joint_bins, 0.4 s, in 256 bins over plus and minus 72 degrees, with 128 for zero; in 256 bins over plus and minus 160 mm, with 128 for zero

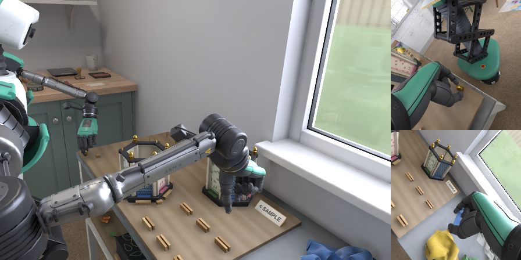R joints 124 93 -106 102 103 -65 -22, 473 -435 244, 1 -1 -100, 88 48 0, 16, tips 15 25 124, 15 69 125, 7 43 74, -10 40 66, -21 39 60. L joints 104 92 -122 107 119 -76 -112, 301 372 39, 0 1 -100, 43 90 1, 9, tips 15 -30 124, 16 -65 125, 6 -43 74, -10 -40 66, -22 -39 60. Torso joints 232. Base. Camera 119 -873 637, 46 80 -38, 87 -48 4

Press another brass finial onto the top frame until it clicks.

128 128 128 128 128 128 128 42 128 128 128 128 128 128 128 128 128 128 128 128 128 128 128 128 128 128 128 128 129 128 0 128 123 128 128 133 128 128 128 128 128 128 128 128 128 128 128 128 128 128
